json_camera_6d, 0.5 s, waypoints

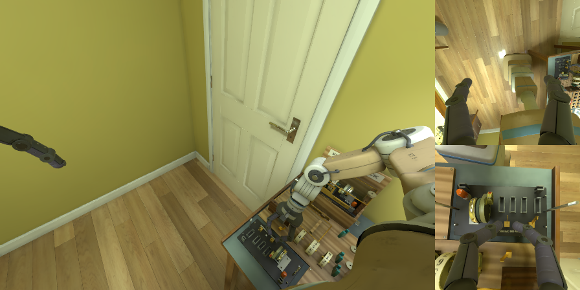R 215 341 665, -35 86 37, -62 -51 60, 17, tips 0 -17 146, 0 16 147. L -332 50 264, 0 76 64, 87 -32 38, 126, tips 0 75 146, 0 -74 147. Base. Head -30 40. Camera 739, 0 -76 -65
{"right": {"position": [0.215, 0.341, 0.665], "rotation": [-0.701, 0.022, -0.713, -0.622, -0.508, 0.596], "gripper": 0.017, "thumb": [0.000, -0.017, 0.146], "index": [0.000, 0.016, 0.147]}, "left": {"position": [-0.332, 0.050, 0.264], "rotation": [-0.496, -0.560, 0.664, 0.868, -0.319, 0.380], "gripper": 0.126, "thumb": [0.000, 0.075, 0.146], "index": [0.000, -0.074, 0.147]}, "base": [0.000, 0.000, 0.000], "head": [-0.519, 0.700]}

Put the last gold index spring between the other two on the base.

{"right": {"position": [0.255, 0.302, 0.683], "rotation": [-0.793, 0.360, -0.492, -0.609, -0.514, 0.604], "gripper": 0.025, "thumb": [0.000, -0.021, 0.146], "index": [0.000, 0.020, 0.147]}, "left": {"position": [-0.332, 0.050, 0.264], "rotation": [-0.496, -0.561, 0.663, 0.868, -0.320, 0.379], "gripper": 0.126, "thumb": [0.000, 0.075, 0.146], "index": [0.000, -0.074, 0.147]}, "base": [0.000, 0.000, 0.000], "head": [-0.518, 0.700]}
